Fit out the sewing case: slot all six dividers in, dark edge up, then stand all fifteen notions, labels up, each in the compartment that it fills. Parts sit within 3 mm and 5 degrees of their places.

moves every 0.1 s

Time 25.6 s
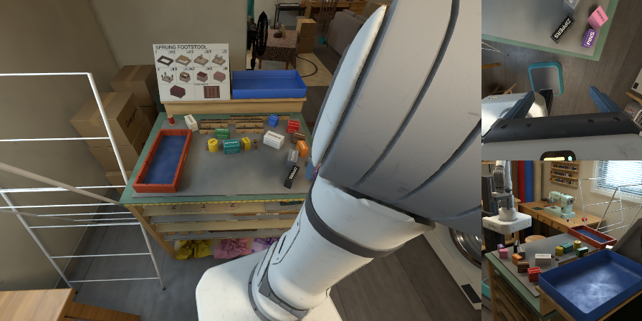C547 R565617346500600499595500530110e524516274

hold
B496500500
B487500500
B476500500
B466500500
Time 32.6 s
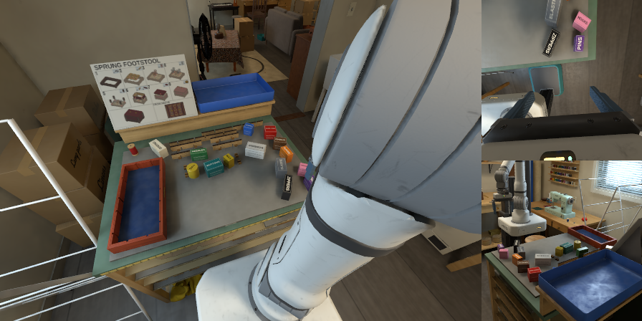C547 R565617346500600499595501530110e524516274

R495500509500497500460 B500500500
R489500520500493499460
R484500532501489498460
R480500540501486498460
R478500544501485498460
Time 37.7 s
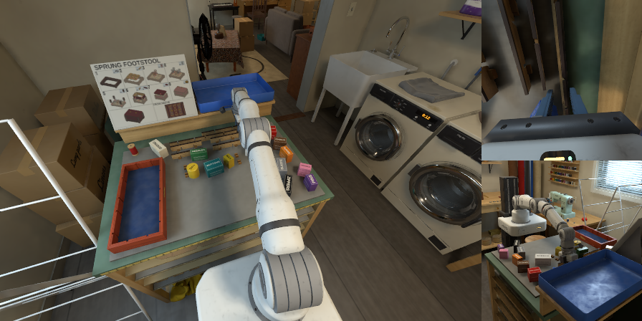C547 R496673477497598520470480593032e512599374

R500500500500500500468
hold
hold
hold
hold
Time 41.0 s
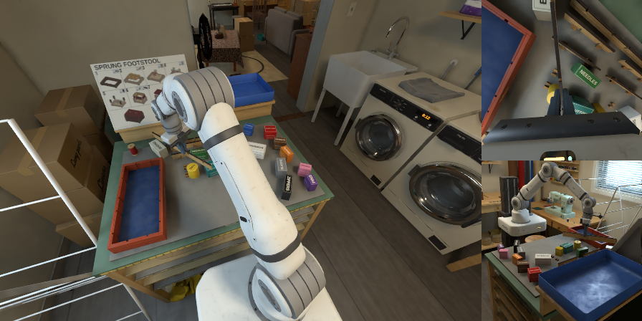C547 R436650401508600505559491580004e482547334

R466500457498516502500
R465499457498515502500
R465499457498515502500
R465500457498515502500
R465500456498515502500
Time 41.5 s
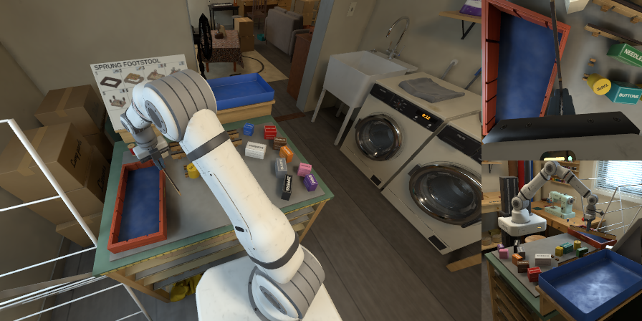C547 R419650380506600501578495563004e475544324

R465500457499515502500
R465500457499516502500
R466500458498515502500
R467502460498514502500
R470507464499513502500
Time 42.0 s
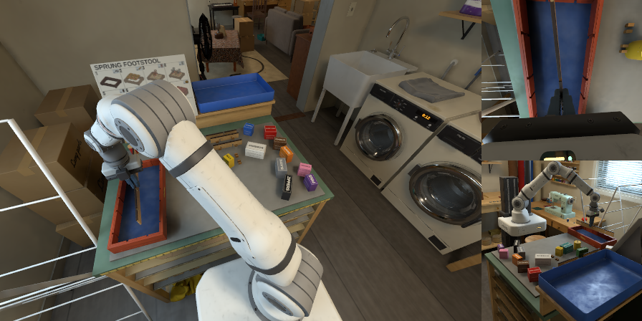C547 R399651356502600498593499537004e467545315

R475512469500511501500
R484513480500507501500
R493511492
R499507498499501501500
R500504500
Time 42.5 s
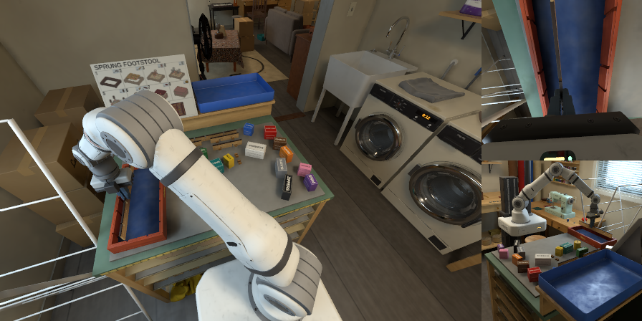C547 R394656348501600497596500528004e462547312

R500501500
hold
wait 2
R500505501501500500500
R499510502502500500500
R499510501
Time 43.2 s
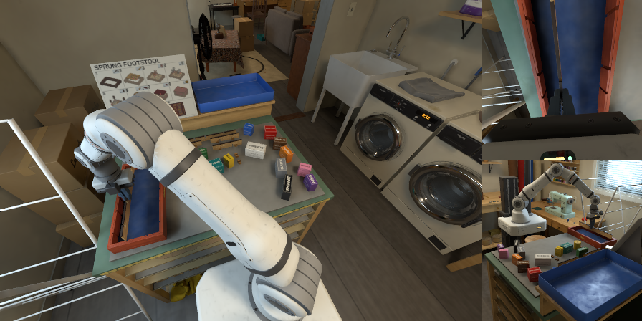C547 R393658349501600498596500528004e461548312

R500506501
R502503501
R502502501
R500502499
R499502498
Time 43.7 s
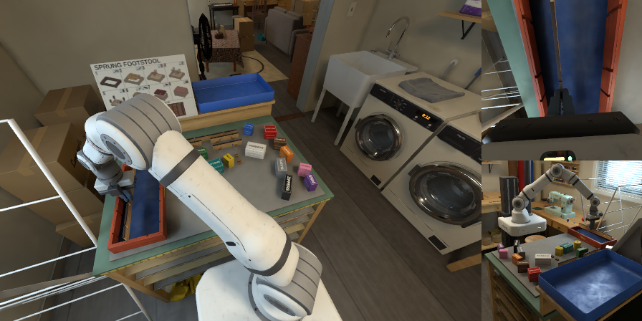C547 R394661349500600499596500528004e460549313

R500502499
R501502500
R501502500
R499502500
R499504500499500500500
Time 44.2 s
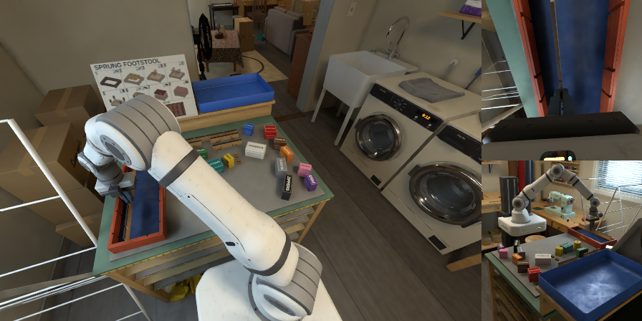C547 R394662349501600499596500528004e460550313

R500506500
R500510500499500500500
R500513500
R500514500
R500512500
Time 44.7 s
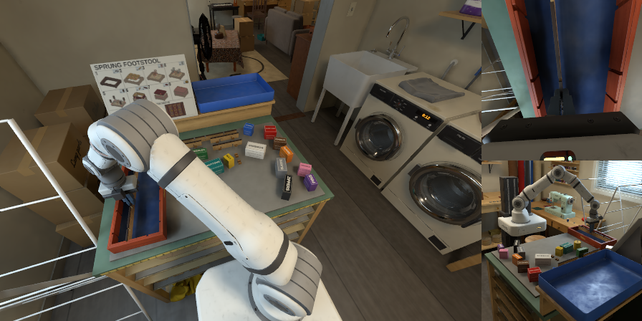C547 R394668349501600497596500528004e458553314

R500508500
R500505500
R500503500
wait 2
R500502500501500500510
R500501500
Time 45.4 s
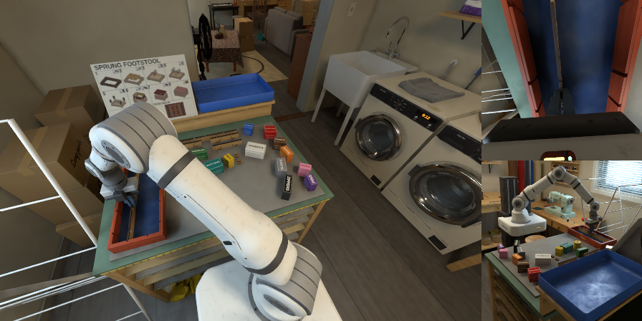C547 R393670349501600497596500528004e457554315

hold
hold
R500500500500500500500
hold
hold
hold
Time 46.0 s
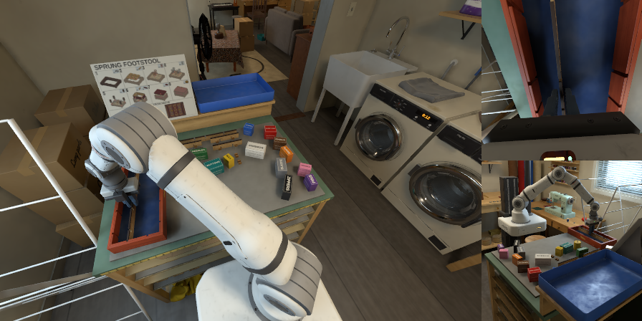C547 R394670349501600497596500528014e457554315

R500490499
R501479500
R502469503500501500500
R504466508500504500500
R510471519500509500500
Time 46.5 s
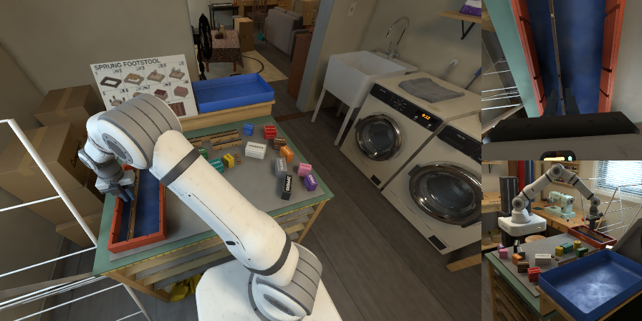C547 R394659351501600497597500526014e461549314

R516481531500513500505
R520490540500516501500
R522496543500518501500
R522498544501519500500
R523500544501519500500
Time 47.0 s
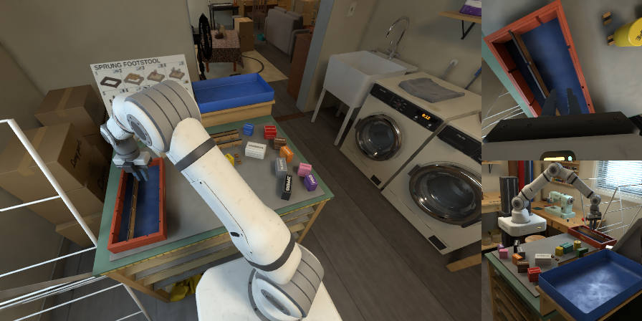C547 R403653368499600497600501500019e468548322

R522500544501519500500
R523500545500519501500
R523500545500519501500
R523500545501519500500
R522500544501519500500
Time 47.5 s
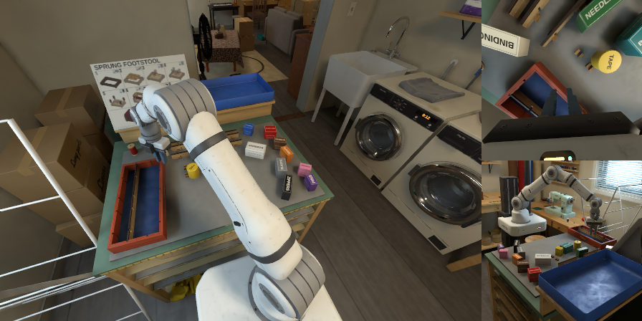C547 R416653394498600499592502462019e474552333

R522500544501519500500
R523500544501519500500
R523500544501519500500
R523500544501518500500
R523499545501518500500
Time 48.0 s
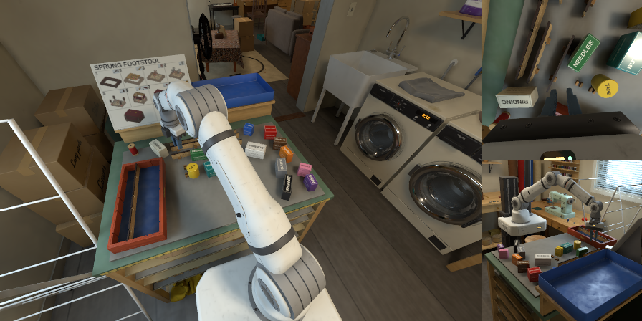C547 R428653418498600501574502433019e479561346

R523500545501519500500
R523500544501519500500
R522500544501519500500
R522501543501518500500
R521504540501517500500
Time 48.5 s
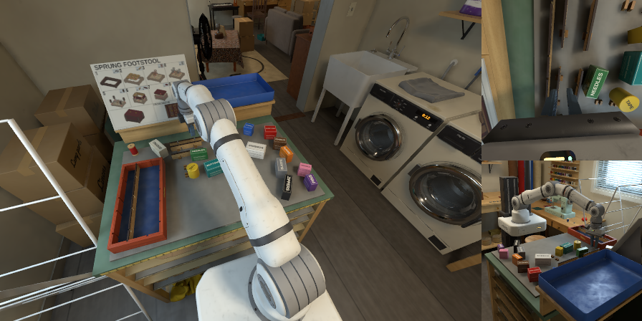C547 R440653441498600502546503411019e484577359

R518506535501515500500
R512508523501510500500
R506508512501505500500
R502505504
R500502501
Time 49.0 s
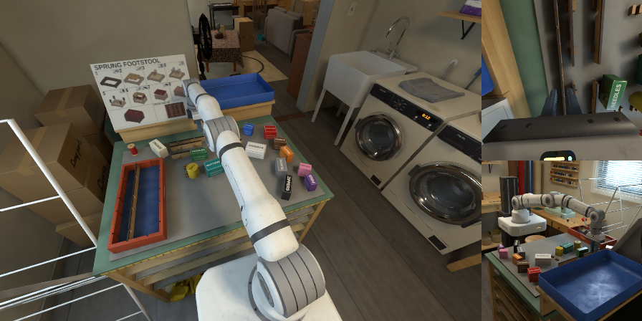C547 R446657452499600504531504405019e486593365

hold
hold
hold
hold
hold
R501510500499500501500
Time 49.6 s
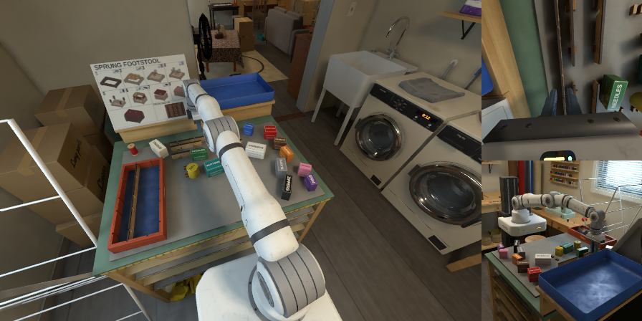C547 R446657452499600504532504405019e485593365

R502522500498501502500
R502530500498501502500
R501529500
R500524500499500501500
R500517500
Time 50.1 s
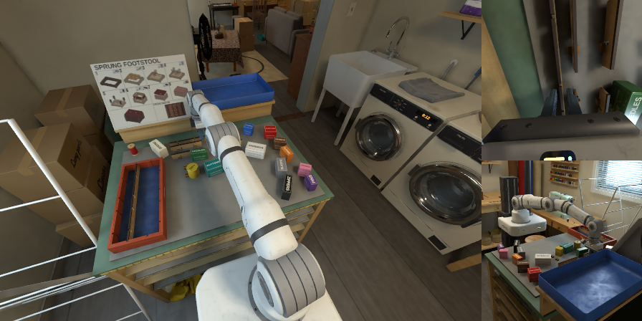C547 R447671452496600501531502405019e486600367

R501509500
hold
hold
R500499500500500500481
hold
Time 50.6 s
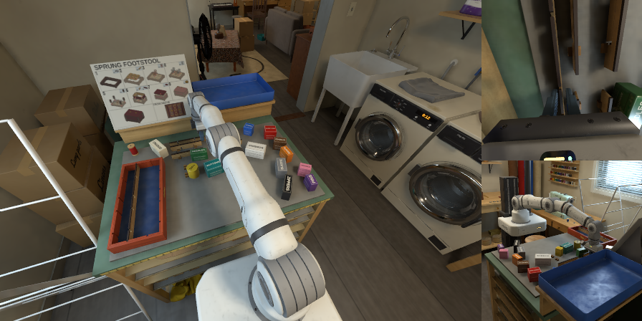C547 R447673452496600501531502405011e486601367

hold
hold
hold
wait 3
R500489500
R500478499
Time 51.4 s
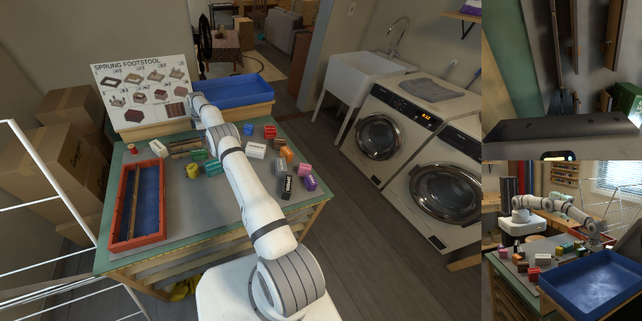C547 R447671452496600501531502405004e486600367

R498468495500498500500
R496465489500495500500
R491467479500490500500
R487473467500485499500
R483481458500482499500
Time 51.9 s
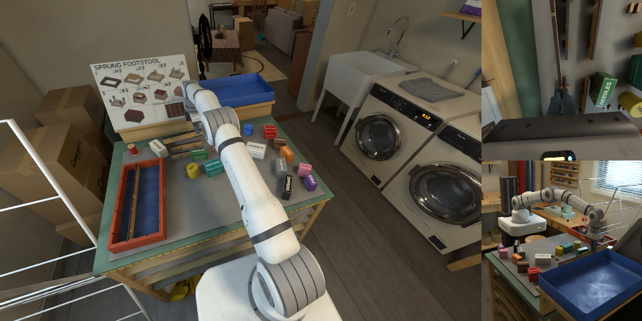C547 R443655444496600500544502410004e485580361

R482487454499479500500
R481493451499477500500
R480497449499477500500
R479499448500477499500
R479499448500476499500
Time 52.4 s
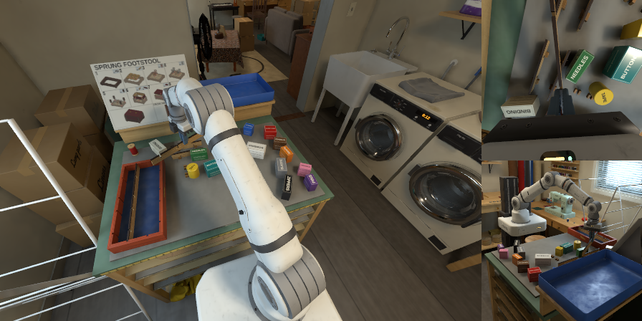C547 R434652421497600499573502432004e481559346

R479499447499476499500
R479499447499476500500
R479500448499476500500
R479500448499476500500
R479500448499476499500
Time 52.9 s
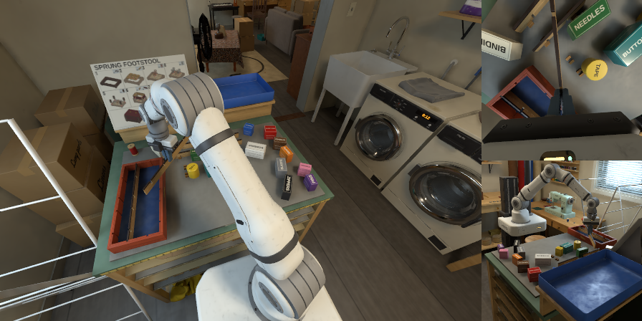C547 R422652390499600497597501475004e477548331

R480500449500476499500
R480501450500477500500
R481502452500478500500
R483505456499480499500
R485508461499482500500
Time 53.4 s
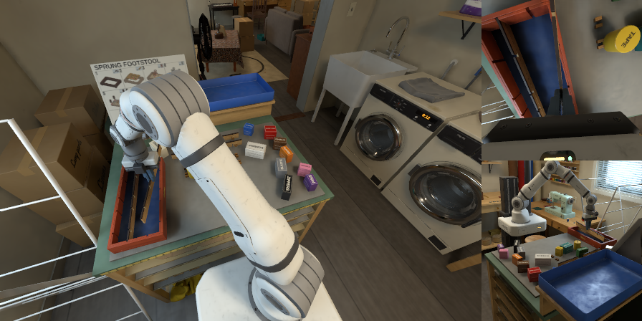C547 R412653366501600497599500513004e472543319

R490509474500488500500
R495509487500494500500
R498507496
hold
R500500499
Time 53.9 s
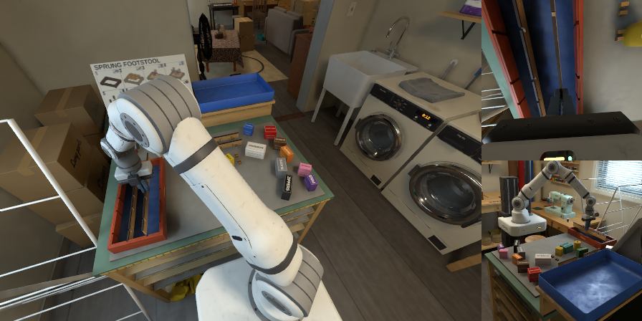C547 R408657357502600497596499528004e469543316

hold
hold
hold
R499503501501500500500
R498506501502500501500
R498507501
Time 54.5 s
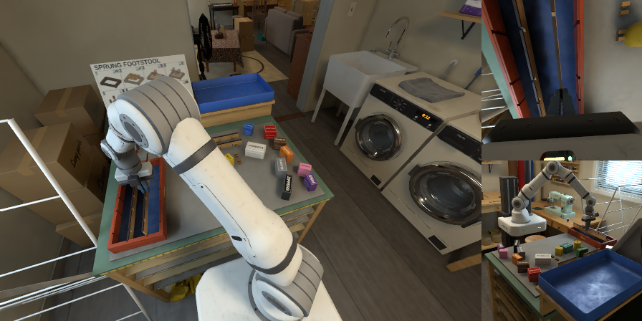C547 R408658357501600498596500528004e469544316

R500505500
R501503500
R502503501
R501503500
R500503499
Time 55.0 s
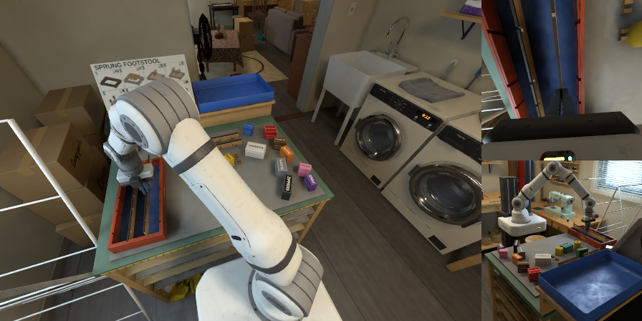C547 R408660357501600498596500527004e468544317

R500502499
R501502499
R500502500
R499503500499500499500
R499504500
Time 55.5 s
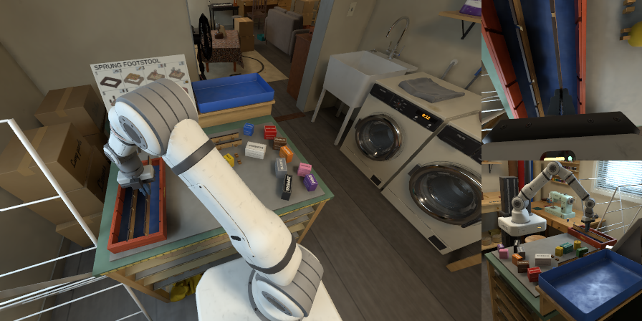C547 R408662357501600498596499528004e467545317

R500506500499500500500
R500509500
R500513500
R500514500
R500512500
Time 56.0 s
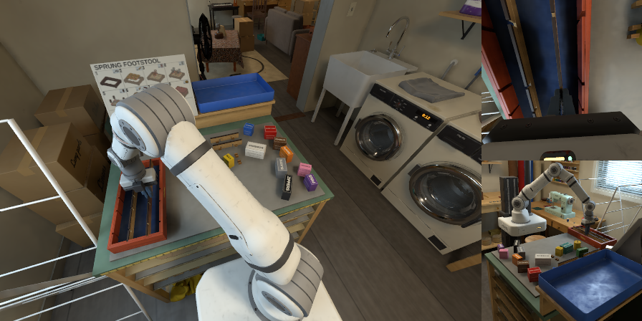C547 R408667357501600497596499528004e465548318

R500508500
R500505500
R500503500
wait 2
R500501500500500500510
hold
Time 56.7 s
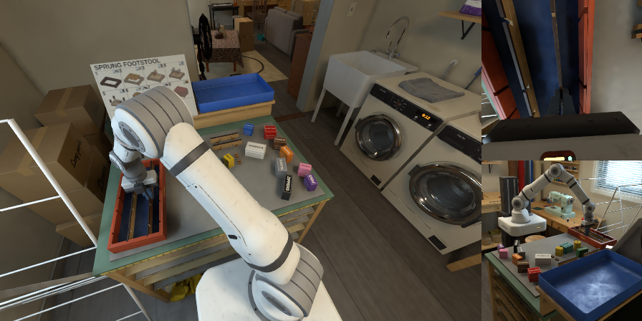C547 R408670357501600497596500528004e464549319

R500500500
hold
hold
hold
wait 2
R500490499
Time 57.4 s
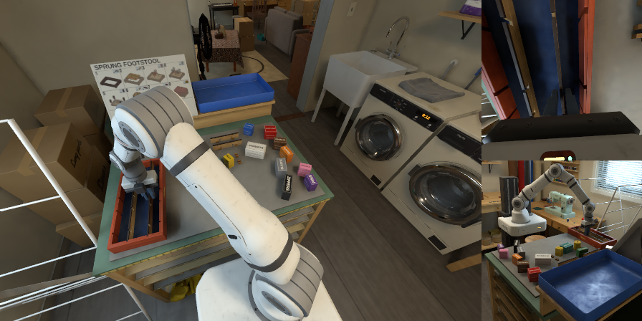C547 R408670357501600497596500528014e465549319

R501479500
R503469503500501500500
R506466508500504500500
R514472519500509500500
R522482530500514500503
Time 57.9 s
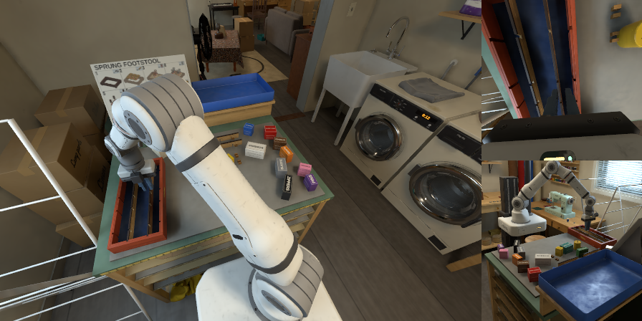C547 R411656361501600497598500522014e471543318

R527491539500517500500
R529497541500518500500
R530499542500519500500
R531500542501519500500
R531500543501519499500
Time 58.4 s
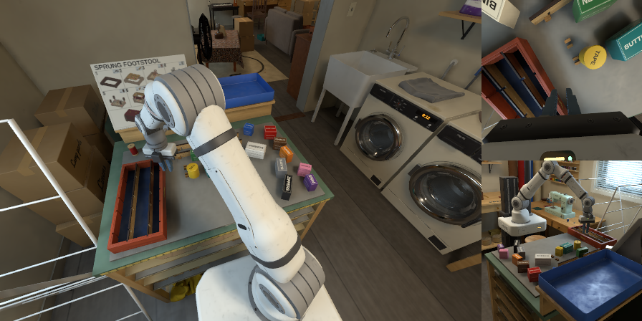C547 R426653382500600497599500489017e479543327

R530500542501519499500
R530500542501519500500
R530500542501519500500
R531499543500519500500
R530500543500519500500
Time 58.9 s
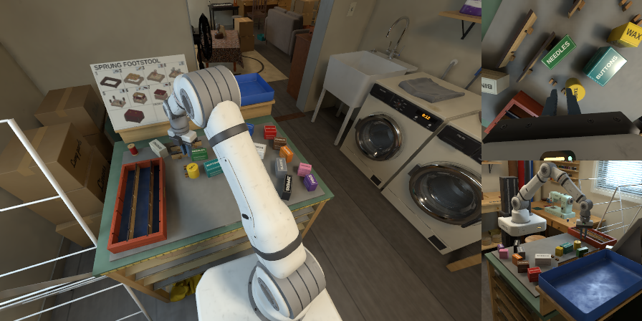C547 R442653405499600498589500455017e486548338

R530500542501519500500
R530500541501519499500
R531499542501519499500
R531500543501519500500
R530500542501519500500
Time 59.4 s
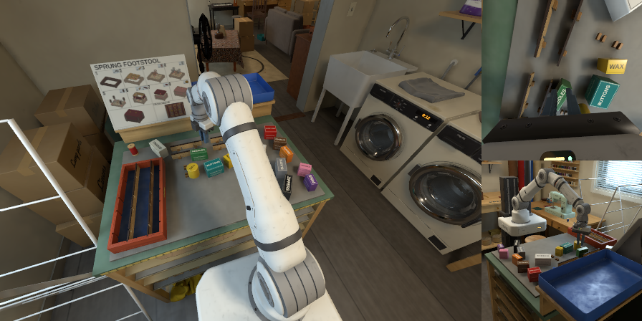C547 R459653427499600499568500426017e493556350

R530500542501519499500
R530500542500518499500
R530501541500518500500
R528504538501517500500
R524506532501515500500
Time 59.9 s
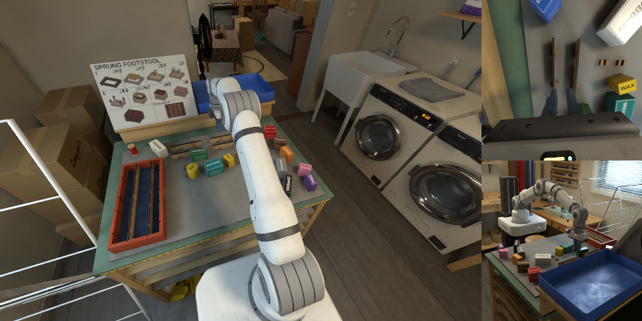C547 R474654449500600499540500408017e500572363

R515508521501510500500
R508508511500505500500
R503505504
R501502502
R500501501501500499500
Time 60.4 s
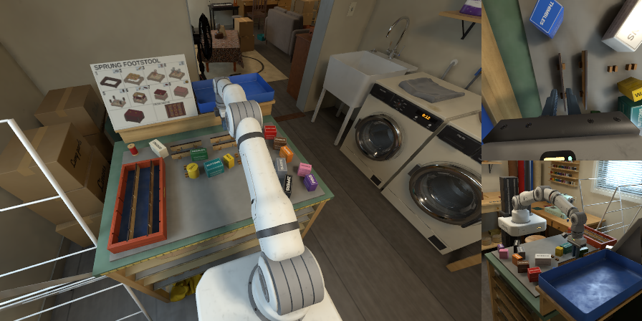C547 R479657456500600499530500405017e502581367

hold
R500500499500500500500
hold
hold
R500506499
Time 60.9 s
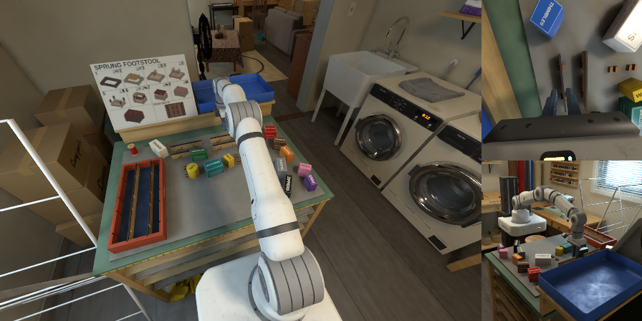C547 R479657456500600500530500405017e502581367

R500514499
R501522499500499500500
R501525498
R501524498
R501520499
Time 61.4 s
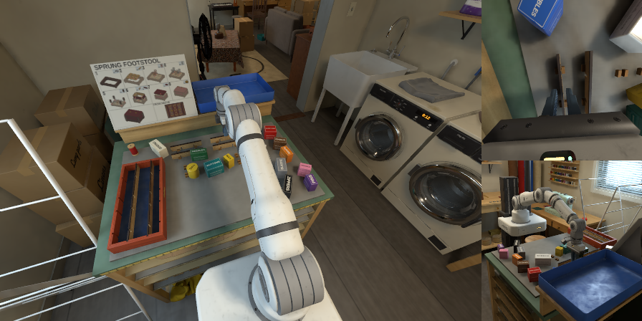C547 R479668455500600500531500405017e502584368

R500515500
R500510500
hold
hold
hold
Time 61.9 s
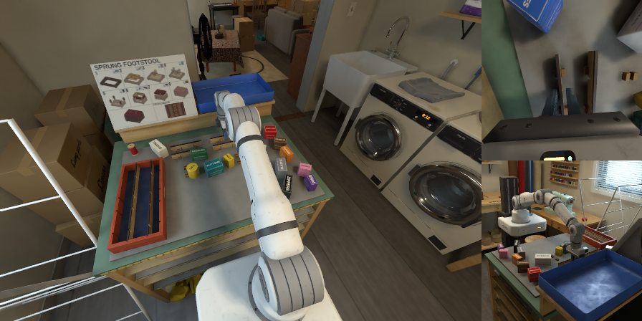C547 R479673455500600500531500405017e502586369

R500500500500500500483
hold
hold
hold
hold
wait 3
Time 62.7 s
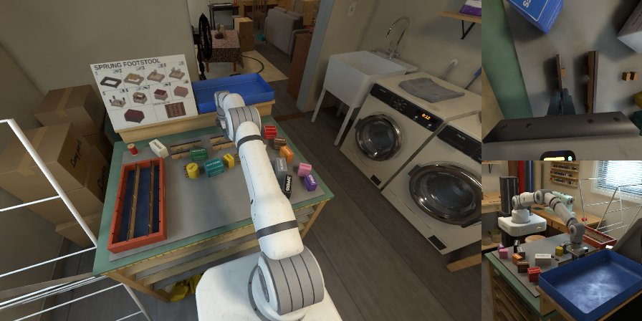C547 R479673455500600500531500405004e502586369

R500492500
R500484499
R499478498
R497477496
R493477492
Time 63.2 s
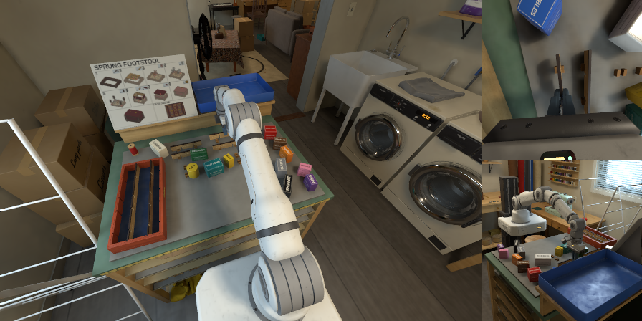C547 R479665454500600500531500405004e502582367

R490476488
R485478481
R481480476
R476484472
R473488468
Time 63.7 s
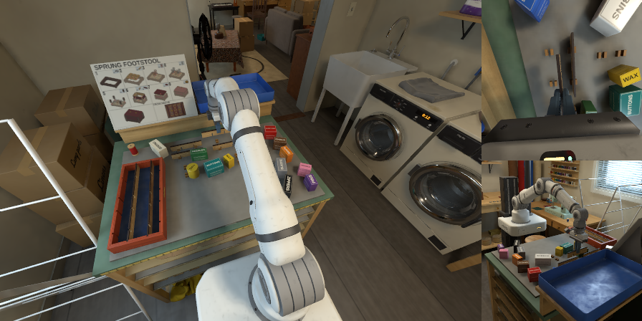C547 R470654444500600500531500405004e498568360

R470492464
R468494462500501500500
R466496459
R465498457
R464499457
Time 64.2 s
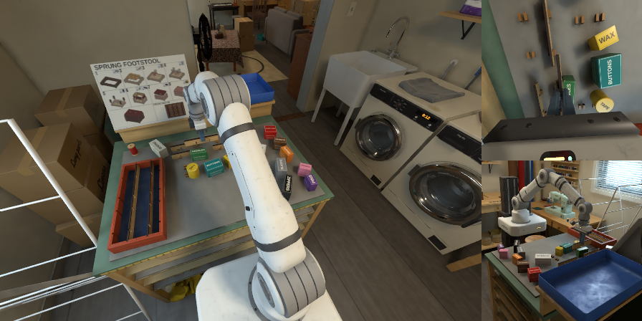C547 R453652423501600501530500405004e490554347

R464500457
R464500457499501501500
R464499456
R464499456
R464500456
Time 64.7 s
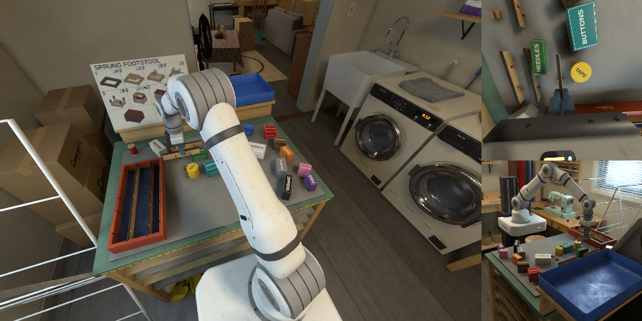C547 R434652400500600500529500404004e482547335

R463500457
R464500457500501500500
R464500458
R465500458
R466502460499500500500
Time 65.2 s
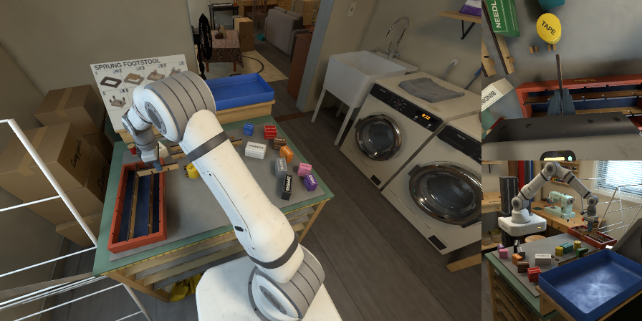C547 R414652378501600500528500404004e473545324

R468503461
R470505464
R473507468500501501500
R482509478
R491510489
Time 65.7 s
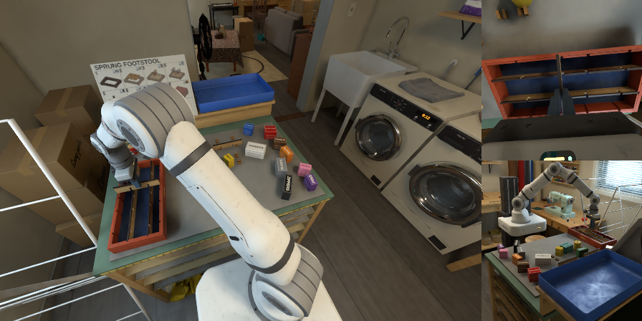C547 R400655361500600500528500404004e466547317

R497507496
hold
hold
hold
hold
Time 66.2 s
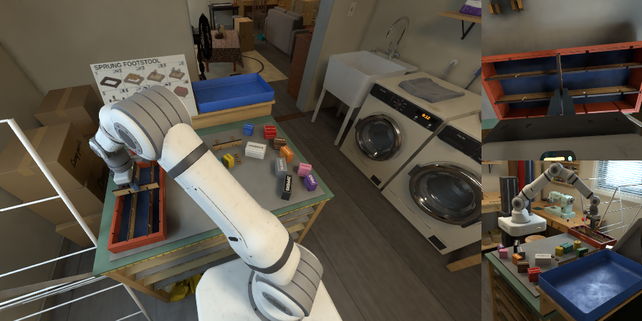C547 R399657359500600500528500404004e465548317

R501504499500500498500
R502508499501500497500
R502509499
R501506500
R500503501
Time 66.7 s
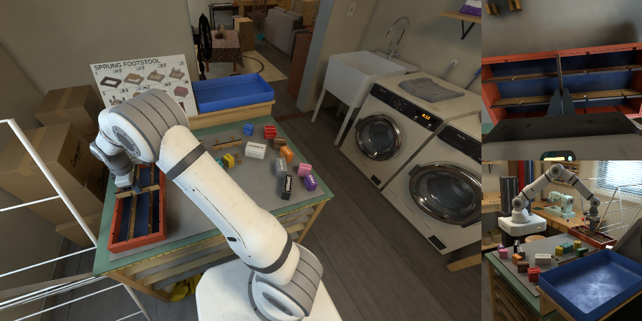C547 R400660359503600501528500404004e463549317

R499502502
R500501500
R500501499
R499502499
R499502501
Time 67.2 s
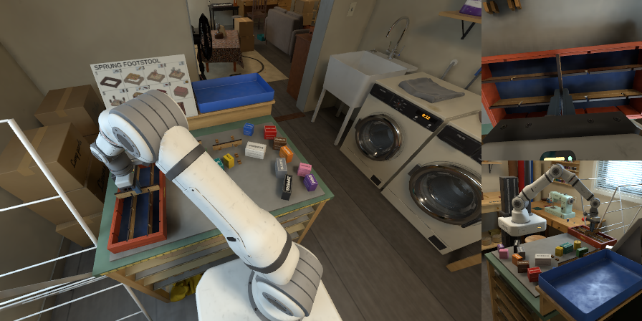C547 R399661359503600501528500404004e463550317

R500502500499500501500
R501502499
R501504499500500501500
R500506500500500501500
R500506500
